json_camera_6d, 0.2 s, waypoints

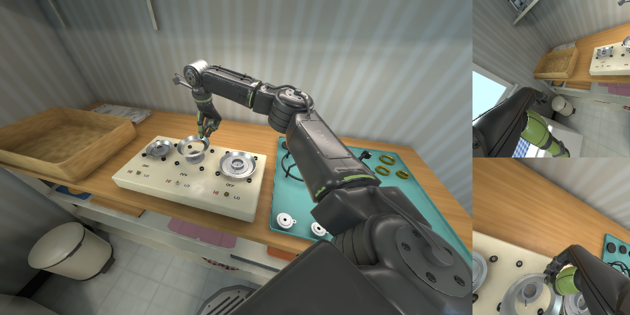R -132 -86 621, -26 93 26, 44 -12 89, 0, tips 14 41 124, 23 51 125, 6 52 124, -10 43 56, -22 42 51. L -478 81 14, 0 73 68, 52 58 -62, 96, tips 15 12 123, 21 -106 124, 4 -106 125, -13 -107 122, -28 -104 102. Base. Head -32 43. Camera 1358, 0 -73 -68
{"right": {"position": [-0.132, -0.086, 0.621], "rotation": [-0.859, -0.343, 0.380, 0.441, -0.122, 0.889], "gripper": 0.000, "thumb": [0.014, 0.041, 0.124], "index": [0.023, 0.051, 0.125], "middle": [0.006, 0.052, 0.124], "ring": [-0.010, 0.043, 0.056], "little": [-0.022, 0.042, 0.051]}, "left": {"position": [-0.478, 0.081, 0.014], "rotation": [0.852, -0.357, 0.382, 0.523, 0.581, -0.624], "gripper": 0.096, "thumb": [0.015, 0.012, 0.123], "index": [0.021, -0.106, 0.124], "middle": [0.004, -0.106, 0.125], "ring": [-0.013, -0.107, 0.122], "little": [-0.028, -0.104, 0.102]}, "base": [0.000, 0.000, 0.000], "head": [-0.550, 0.750]}

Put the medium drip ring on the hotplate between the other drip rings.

{"right": {"position": [-0.136, -0.080, 0.628], "rotation": [-0.859, -0.358, 0.366, 0.431, -0.119, 0.895], "gripper": 0.000, "thumb": [0.022, 0.084, 0.096], "index": [0.017, 0.028, 0.112], "middle": [0.004, 0.033, 0.112], "ring": [-0.010, 0.043, 0.056], "little": [-0.021, 0.041, 0.051]}, "left": {"position": [-0.478, 0.081, 0.014], "rotation": [0.852, -0.357, 0.382, 0.523, 0.581, -0.624], "gripper": 0.096, "thumb": [0.015, 0.012, 0.123], "index": [0.021, -0.106, 0.124], "middle": [0.004, -0.106, 0.125], "ring": [-0.013, -0.107, 0.122], "little": [-0.028, -0.104, 0.102]}, "base": [0.000, 0.000, 0.000], "head": [-0.550, 0.750]}
